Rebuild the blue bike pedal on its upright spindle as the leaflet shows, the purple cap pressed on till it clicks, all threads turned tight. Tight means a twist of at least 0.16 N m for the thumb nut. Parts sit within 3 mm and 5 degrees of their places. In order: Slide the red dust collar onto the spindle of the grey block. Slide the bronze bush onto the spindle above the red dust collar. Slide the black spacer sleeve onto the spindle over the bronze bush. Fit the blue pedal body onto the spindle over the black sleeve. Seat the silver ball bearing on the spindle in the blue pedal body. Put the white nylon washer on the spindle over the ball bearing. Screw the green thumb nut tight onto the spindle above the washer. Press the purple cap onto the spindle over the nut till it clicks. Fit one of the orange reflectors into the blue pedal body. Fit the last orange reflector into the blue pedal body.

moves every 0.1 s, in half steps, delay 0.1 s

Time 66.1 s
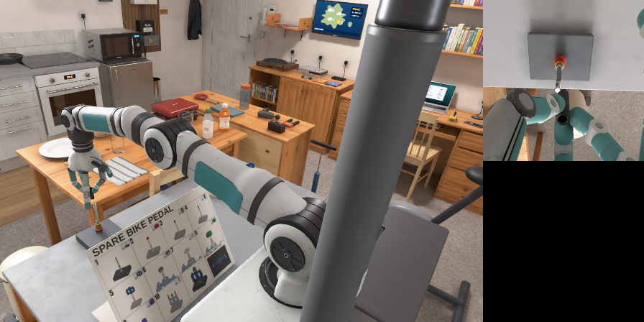C528 R384661481500600500400500502009t500488646i594470643m507510647r493511647l407470643e465584420

hold
hold
B503501500
B506502500
B506502500
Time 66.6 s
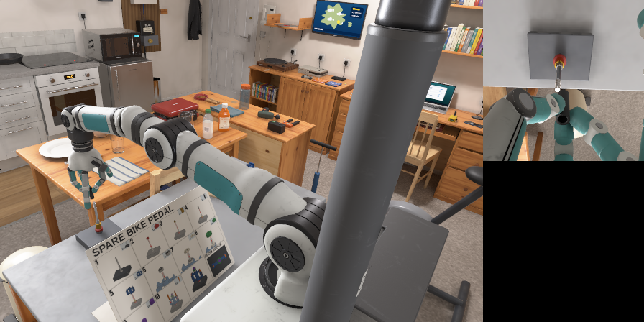C528 R383661481500600500400500502009t500488646i594470643m507510647r493511647l407470643e465584420

hold
hold
hold
Rt499505497r503494497
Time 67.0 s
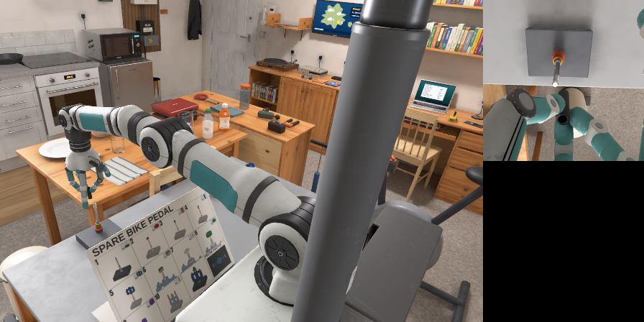C528 R382661482500600500400500502009t500488646i594470643m507510647r493511647l407470643e463584421

hold
hold
hold
hold
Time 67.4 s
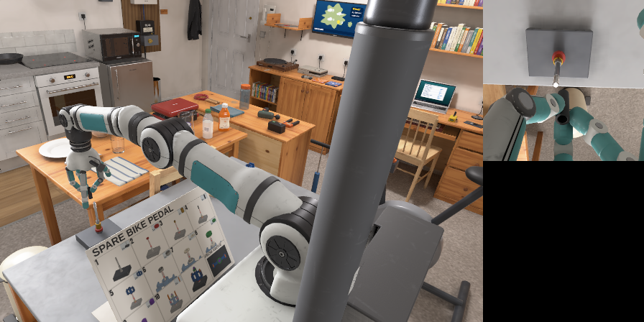C528 R382661482500600500400500502009t500488646i594470643m507510647r493510647l407470643e463584421

R511512505502500502500
R517524510506500505500
R515518508
hold
